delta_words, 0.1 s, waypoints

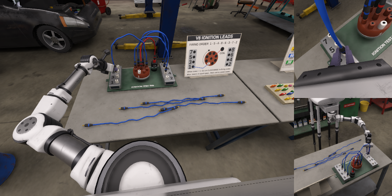R -230 479 636, 29 69 66, 92 -1 -40, 15. Base. Head -6 52. Camera 612, 0 79 62, 100 0 0

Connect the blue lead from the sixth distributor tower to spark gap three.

R right 2 down 4 away 2 tipaway 0 close 15 B500500500 E501498
